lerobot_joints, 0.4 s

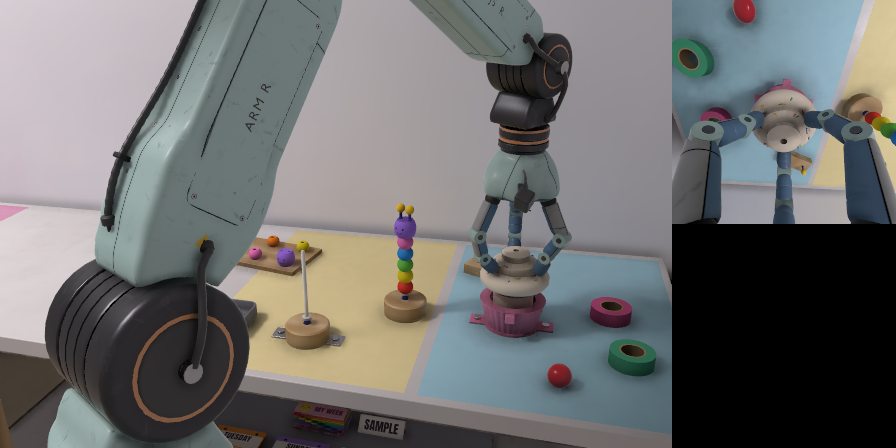R joints 17 17 97 5 54 -98, 458 -142 99, 1 1 -100, 20 98 1, 50, tips 0 -34 146, 29 17 146, -28 17 146. Torso joints 161. Base. Camera -338 -360 475, 79 49 -37, 51 -86 -4
{"j1.pos": 17.4, "j2.pos": 17.4, "j3.pos": 97.4, "j4.pos": 4.7, "j5.pos": 54.2, "j6.pos": -98.5, "grip.pos": 36, "thumb_x.pos": 0.0, "thumb_y.pos": -33.6, "thumb_z.pos": 146.4, "index_x.pos": 28.7, "index_y.pos": 16.9, "index_z.pos": 146.2, "middle_x.pos": -28.3, "middle_y.pos": 16.6, "middle_z.pos": 146.2, "t1.pos": 161.4, "forward.pos": 0.0, "left.pos": 0.0, "turn_left.pos": 0.0}

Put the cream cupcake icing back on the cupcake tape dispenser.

{"j1.pos": 17.4, "j2.pos": 18.1, "j3.pos": 97.9, "j4.pos": 4.8, "j5.pos": 52.9, "j6.pos": -98.5, "grip.pos": 25, "thumb_x.pos": 0.0, "thumb_y.pos": -20.5, "thumb_z.pos": 142.6, "index_x.pos": 13.6, "index_y.pos": 6.2, "index_z.pos": 140.2, "middle_x.pos": -13.3, "middle_y.pos": 5.6, "middle_z.pos": 140.2, "t1.pos": 161.4, "forward.pos": 0.0, "left.pos": 0.0, "turn_left.pos": 0.0}
